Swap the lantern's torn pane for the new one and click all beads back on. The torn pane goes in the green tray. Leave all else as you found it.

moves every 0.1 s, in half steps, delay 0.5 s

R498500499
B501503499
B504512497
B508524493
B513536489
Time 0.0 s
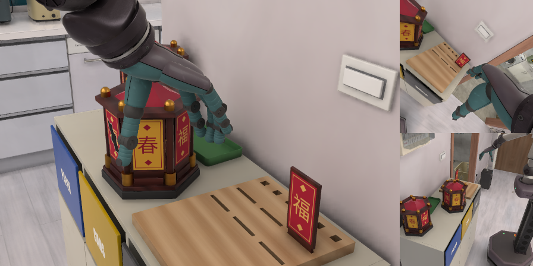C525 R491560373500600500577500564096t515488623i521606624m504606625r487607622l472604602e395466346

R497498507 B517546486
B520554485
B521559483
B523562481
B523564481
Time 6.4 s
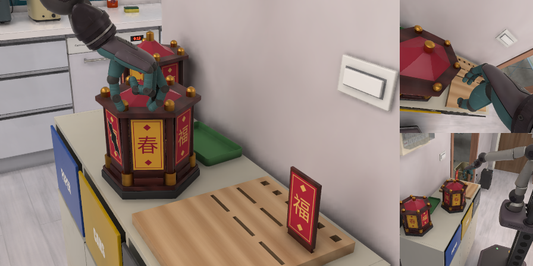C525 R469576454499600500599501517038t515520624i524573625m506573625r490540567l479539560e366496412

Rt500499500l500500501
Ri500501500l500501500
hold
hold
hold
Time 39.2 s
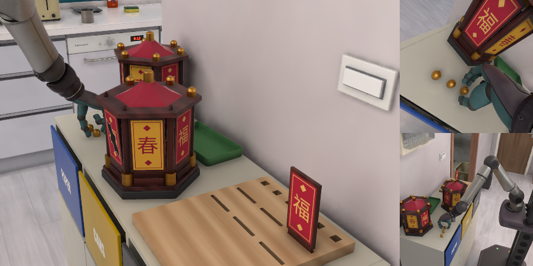C525 R429633540500600500582500558032t515523624i524570625m506571626r490540566l479539560e409519458

R558376444e487452401
R561374436e483456400
R561376432e478460400
R562378428
R562380424
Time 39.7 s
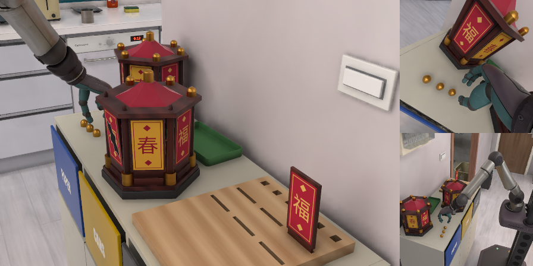C525 R434617536500600500582500558032t515523624i524570625m506571626r490540566l479539560e407511447

R563384420
R566390415
R565400410
R560424412500500500500
R549450418
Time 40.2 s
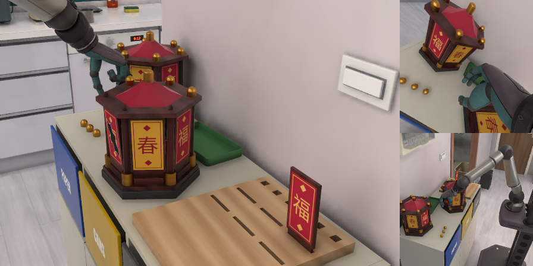C525 R446594523500600500582500557032t515523624i524570625m506571626r490540566l479539560e402503428

R532474439
hold
hold
hold
hold
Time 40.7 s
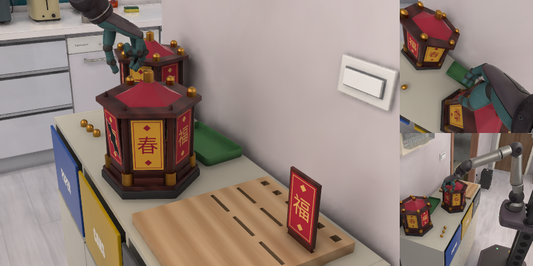C525 R458576507500600500582500557032t515523624i524570625m506571626r490540566l479539560e394499416

hold
R500510496500502500500
R499520493
R499530491
R499532493
R499532493
R498528495
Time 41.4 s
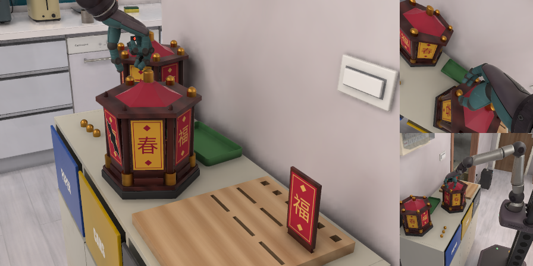C525 R460575503500600500582500557032t515523624i524570625m506571626r490540566l479539560e392499414

R499520497
R499510497
hold
Rt500505500i500495500m500495500
hold
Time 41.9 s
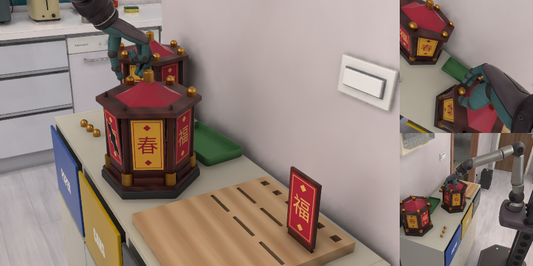C525 R460581502500600500582500557032t515523624i524570625m506571626r490540566l479539560e393499415

Ri500495500m500494500
Rt500504500i500495500m500494500
Ri500495500m500494500
Rt500504500i500495500m500494500
Rt500498500i500495500m500494500
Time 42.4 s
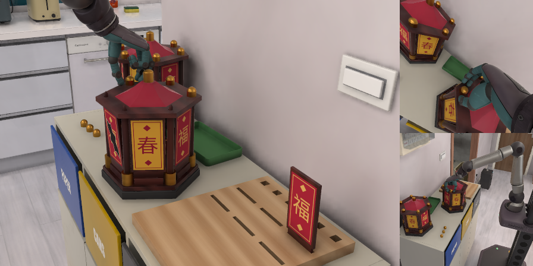C525 R460583502500600500582500557027t515526624i524568625m506568626r490540566l479539560e393499415

Ri500494500m500499499
Rt501506499i499498499m500497498
Rt502517496i499496498m500494497r500501498l500501498
Rt502521494i498494497m500492497r500500497l501500497
Rt502518494i498492497r500500497l501501497
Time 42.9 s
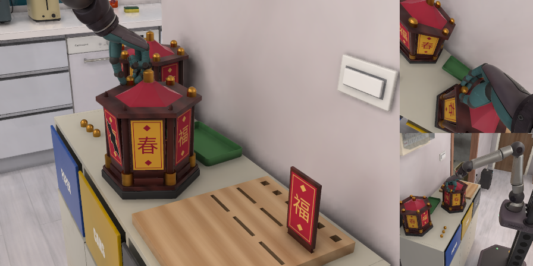C525 R460582502500600500582500557016t515529625i524560626m506559626r490540566l479539560e393499415

R498498499m499491496r500500497l501501497
R496498505t501518494i499491497r500500497
R494498510r500500497l500500498
R493498512
R492496514t503521493i498490496m500489495r500501497l500500498
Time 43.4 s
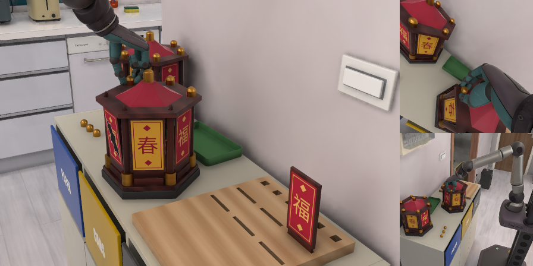C525 R460583502500600500582500557013t515531624i524559625m507559625r490540564l479539558e393499415

R491494511t503523492i497489496m500488495l500501498
R492492508t504524491r500501498l500501498
R498488499r499501498l500501498
R503486493m499488494
R504488491
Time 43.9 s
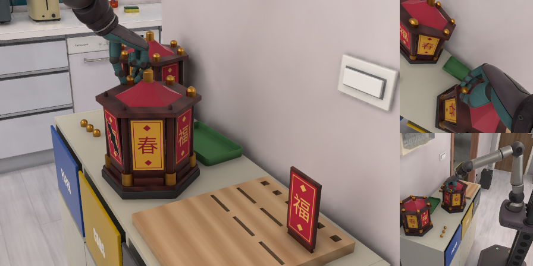C525 R460583503500600500582500557012t514531624i524558625m506559625r490540560l479540554e394499416

Rr500502499e503500493
hold
hold
hold
hold
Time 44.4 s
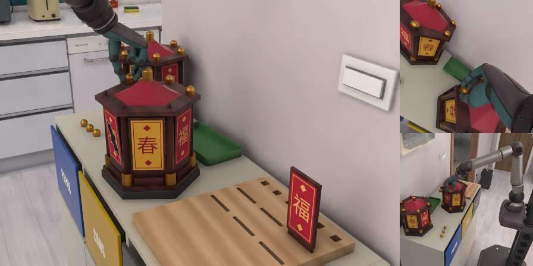C525 R460581504500600500582500557012t515531624i523559625m507559626r490542556l478541551e394499415

R500486496t501522492m499490495
R500474496t501521493m499490496
R489462506500498500500t501520493i499489496m499491496
R474462522500494500500t501519494
R453490546500490500500t501518494i498490496m500492496
R439526564500486500500
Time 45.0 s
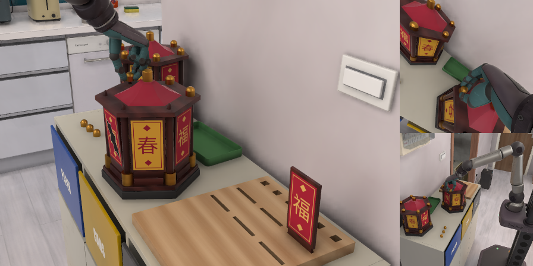C525 R460581504500600500582500557012t516532624i523559626m506558625r490543556l478541551e394499415

R433564572500486500500i498491497m500492497
R433590572500486500500
R440606566500486500500t500517495
R443614559501486498500e553526561
R450620553501488498500e550530568
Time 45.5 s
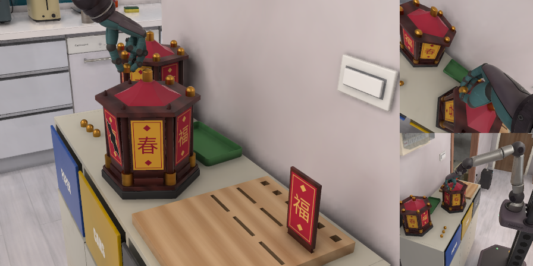C525 R456576507500600500581500559012t515532624i524559625m506558625r490543556l478541551e393499416

R454624548502488501500
R459626546502490501500
R461628542502490501500
R466622536500492500500
R471614529500492500500
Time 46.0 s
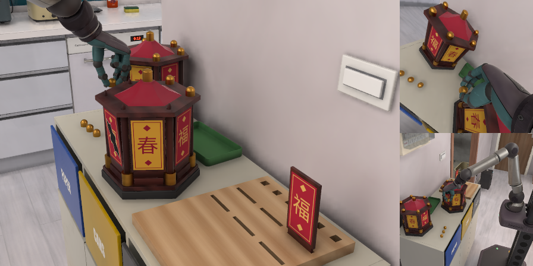C525 R444594521500600499575500566012t515532624i524559626m506558626r490543556l478541551e403503426

R482596518e516538571
R490580509e513534557
R495560502e511526541
R498542499t501513496i498493497m500494497e507520529
R499524497t500504499i499498499m500498499e504512517
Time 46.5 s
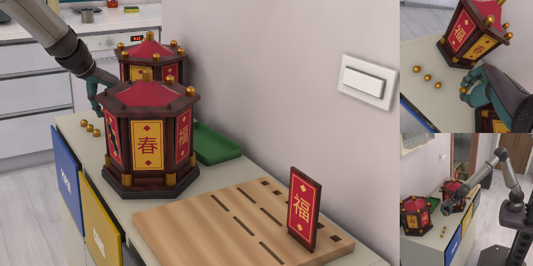C525 R437619530500600500570500571012t515532624i524559626m506558626r490543556l478541551e408511443

Rt500499500i500501500m500501500e503506508
Rt500497500i500503500m500503500
Rt500496500i500505500m500505500
Rt500491500i500511500m500513500r500498504l500500503
Rt500494500i500508500m500513499l500499503
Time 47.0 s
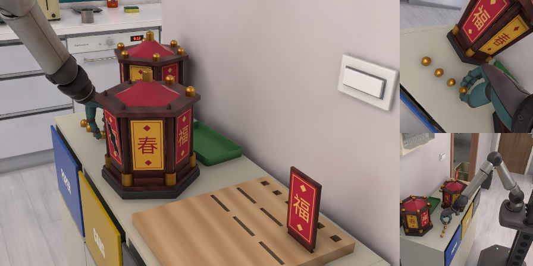C525 R435633532500600500569501572013t515531624i524559625m506558626r490543556l478541551e410515451

Rt500498500m500511499r500498507l501498506
Rm500503500r500499504
Rm500498500r500500504l500500503
Rt501501500m500496500r500500502l500500502
Rm500497500r500500502
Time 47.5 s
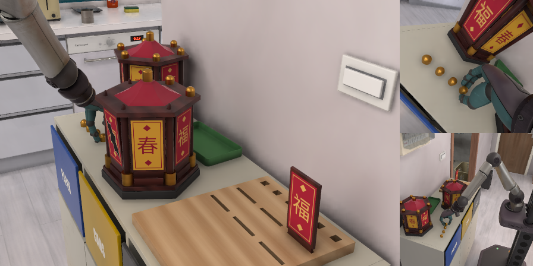C525 R435634532500600500569500572030t514523625i524568625m506568626r490542558l478541553e411516452

Rr500500502
Rl501500501
hold
hold
R499478497r500499500
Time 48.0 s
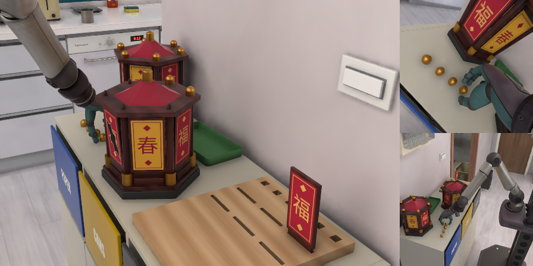C525 R435634532500600500569500572033t515523625i524570625m506572625r490541564l478540558e411516452

R502458496
R513434495
R527418492
R546400489500502500500
R560386486
R570376481500504500500e515480422
R576374477e515484422
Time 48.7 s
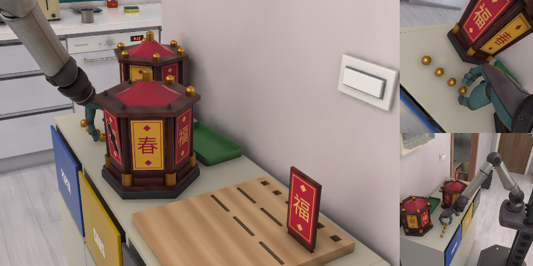C525 R435630532500600500569500573032t515523625i524570625m506571625r490540566l479539560e410514449

R579376472e515488426
R583378467500502500500e512492434
R586384460e511494437
R589388452e511496442
R593396443e513500443
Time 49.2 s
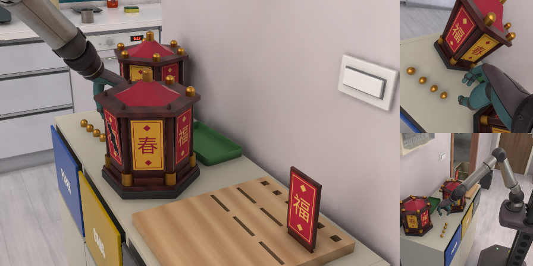C525 R447608530500600500570500571032t515523625i524570625m506571625r490540566l479539560e411509435

R595404433500502500500e514502445
R599418422
R599432411
R599448402
R598464393500502500500
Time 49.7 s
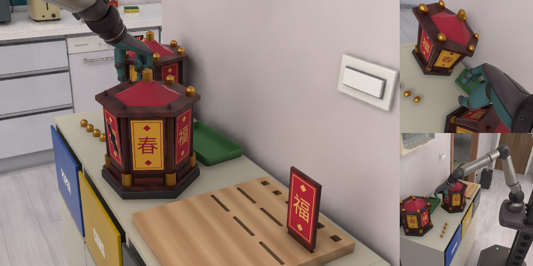C525 R462588524500600500571500570032t515523625i524570625m506571625r490540566l479539560e413508423

R591482384500504500500e514512439
R580498379500508500500e511510437
R562510387500510500500
R542516405500510500500
R524514436
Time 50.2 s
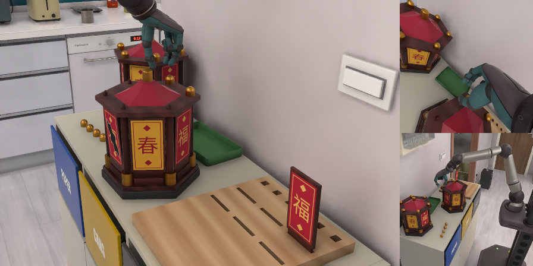C525 R481574508500600500572500570032t515523625i524570625m506571625r490540566l479539560e416509412

hold
hold
hold
hold
R496514498
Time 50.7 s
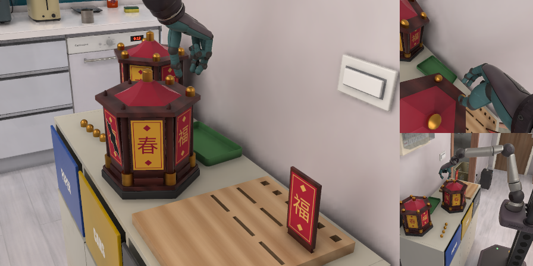C525 R495574488500600500575500566032t515523625i524570625m506571625r490540566l479539560e417510402

R495530502
R495542502
R495542502
R496530498
R498516499
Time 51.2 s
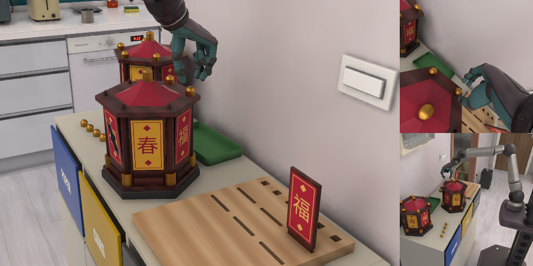C525 R496575485500600500576500565032t515523625i524570625m506571625r490540566l479539560e417510401

hold
R498502499t500505500i500495500m500495500
R498500499
Rt500505500i499495500m500495500
Rt500505500i499495500m500495500
